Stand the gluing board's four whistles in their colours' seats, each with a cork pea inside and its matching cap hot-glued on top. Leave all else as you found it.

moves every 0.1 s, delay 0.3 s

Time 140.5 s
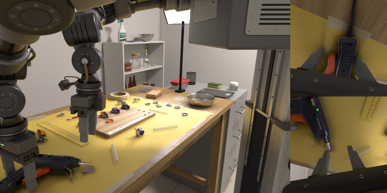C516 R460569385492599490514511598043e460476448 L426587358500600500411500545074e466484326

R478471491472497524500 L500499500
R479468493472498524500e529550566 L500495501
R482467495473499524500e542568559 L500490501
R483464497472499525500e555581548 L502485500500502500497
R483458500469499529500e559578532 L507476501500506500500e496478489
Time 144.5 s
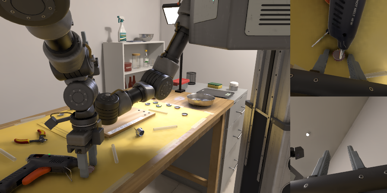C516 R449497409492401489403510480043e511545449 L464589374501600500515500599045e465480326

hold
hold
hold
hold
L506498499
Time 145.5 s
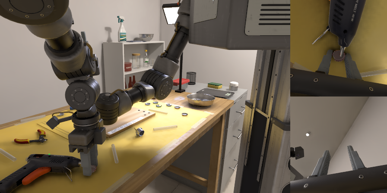C516 R449497409492401489403510480043e511545449 L466588373501600500515500599031e465480326

L487431511502496498500e496445496
L484427514502496497500
L482426515502495497500
L482427515502495497500
L481426515503495497500
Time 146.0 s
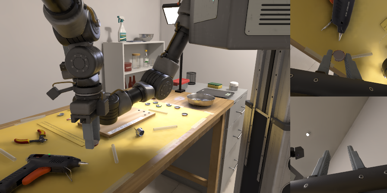C516 R449497409492401489403510480043e511545449 L467565375501600502512498599031e464463322

L481427515503496497500
R500500497 L481426515502496497500e513451505
R500500493 L482428515502495497500e515452510
R500499487e501501495 L484430520502495497500e517454516
R501499483e502499491 L485434524502496498500e519455524
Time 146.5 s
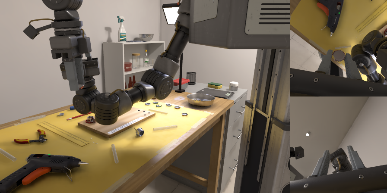C516 R449497409492401489403510480043e511545448 L457528382505600507504493600031e466438321

R501500485e501498490 L489448530501498499500e517464533
R500500489 L493462534501499499500
L497479529
L498489521
hold
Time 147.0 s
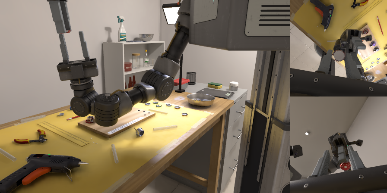C516 R449497403492401489403510480043e511545445 L449495392508599511497490599031e474416331

L500499503
hold
hold
hold
hold
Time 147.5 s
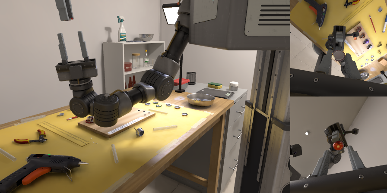C516 R449497402492401489403510480043e511544444 L448489401509599511496489599031e476413341

hold
R500500500
hold
R500500501
hold
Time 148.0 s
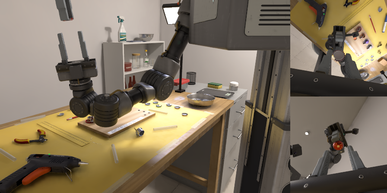C516 R449497402492401489403510480043e511544444 L448489402509599511496489599031e476413341

hold
hold
R500495499
R500490499500501499500
R499482499
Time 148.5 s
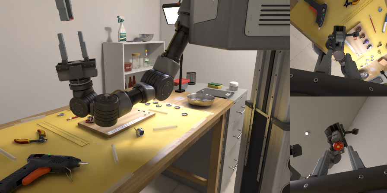C516 R449497402492401489403510480043e511544444 L448489401509599511496489599031e476413341

R499478499 L500500500
R499480498
R499486498e495498511
R500493498
hold
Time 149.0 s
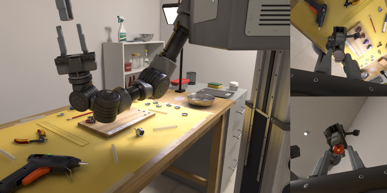C516 R448491402491401489403511481043e507543449 L448489401509599511496489599031e476413341

hold
hold
R500500500500500500486
hold
hold
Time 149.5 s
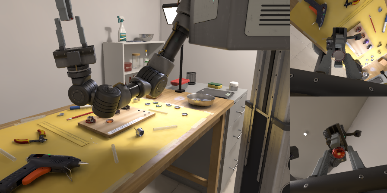C516 R448487401491401489403511481043e506543452 L448489401509599511496489599031e476413341

hold
hold
hold
hold
hold
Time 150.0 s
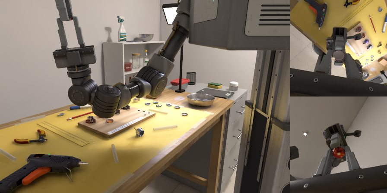C516 R448487401491401489403511481031e506543452 L448489401509599511496489599031e476413341

R500500500500500500495 L500500500500499500511
hold
L500500500500500500500
hold
R499504500502500499500 L500498500
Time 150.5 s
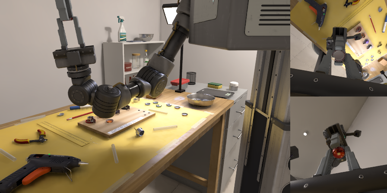C516 R448487401491401489403511481031e506543452 L448489401509599511496489599031e476413341

R497512501505500496500 L500495500
R490520500513499489500 L499490499
R479527498524499478500 L499485499e509485502
R470536497535499469500 L499483499e512482502
R468548498542500464500 L499486500
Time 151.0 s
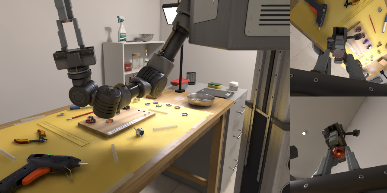C516 R447489401489402486403514481031e506543454 L448489401509599511496489599042e477412341

R472558502545499462500 L500491500
R477564507545499461500
R483569514545499461500
R490572523545499461500
R497571532544500461500
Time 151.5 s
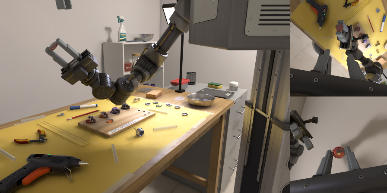C516 R435508400449440439423563502031e500532496 L448482401509599511496489599042e481407342

R504567539542500463500
R508562543541500465500e468438513
R512556548540500465500
R516550553540501465500
R521545559541501464500
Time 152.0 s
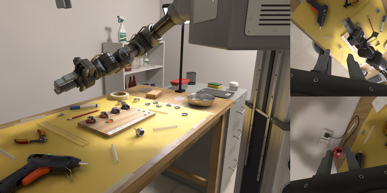C516 R430543412440533427470576558031e493506521 L448482401509599511496489599042e481406342

R525540563542501463500
R523535556536501468500
R518532542527501476500
R512528522516500486500
R506522507
